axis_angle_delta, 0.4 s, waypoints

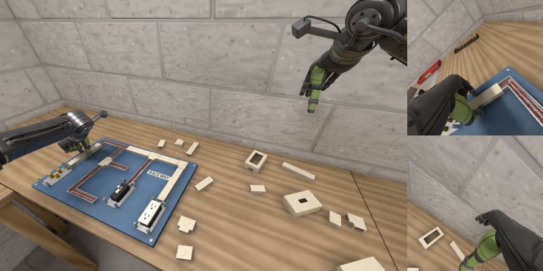R 563 -211 312, 0 0 -100, 98 -19 0, 96, tips 15 -12 123, 21 106 124, 4 106 125, -13 107 122, -28 104 102. L 515 596 34, 2 6 -100, -22 -97 -6, 16, tips 15 -26 123, 15 -70 125, 7 -45 63, -10 -43 56, -22 -42 51. Base. Camera 109 15 492, 79 13 -60, 16 -99 0

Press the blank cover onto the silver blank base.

right position: -0.1 0.0 0.0
left position: 1.2 -2.2 11.3; rotation: -0.09 0.00 -1.00 9.6; gripper: 2.2; thumb: 0.0 0.6 0.0; index: 0.0 -0.4 0.0; middle: 0.0 0.1 1.1; ring: 0.0 0.3 0.8; little: 0.1 0.3 0.7
base: 0.0 0.0 0.0
